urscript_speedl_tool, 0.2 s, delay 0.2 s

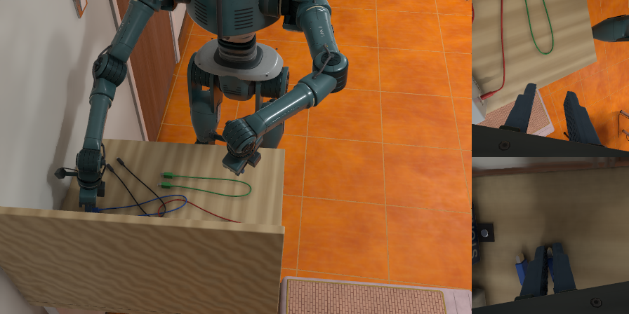R -480 1327 900, -22 97 -13, -11 11 99, 8. L -1 1081 877, 6 92 38, 58 -34 74, 35. Base. Camera 2162, -2 77 64, 100 2 0

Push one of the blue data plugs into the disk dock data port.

speedl(in_tool([0.019, -0.021, -0.138, 0.05, -0.04, 0.01]), a=5) # right
rq_move(255) # right
speedl(in_tool([0.050, -0.058, 0.043, -0.08, 0.34, -0.64]), a=5) # left
rq_move(173) # left
set_base([0.000, 0.000, 0.00])
